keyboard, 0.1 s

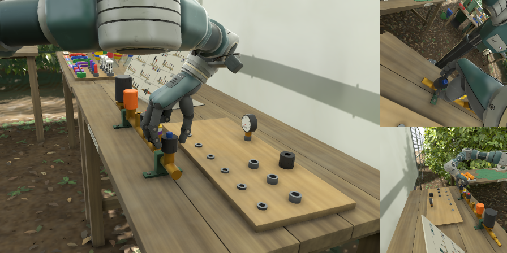R -33 266 649, -1 100 0, -91 -1 -43, 41, tips 15 19 124, 24 75 125, 7 75 126, -10 41 65, -21 40 59. Base. Camera 369, 1 34 94, 100 -4 0

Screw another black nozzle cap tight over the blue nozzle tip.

> q12 little 0 -1 1
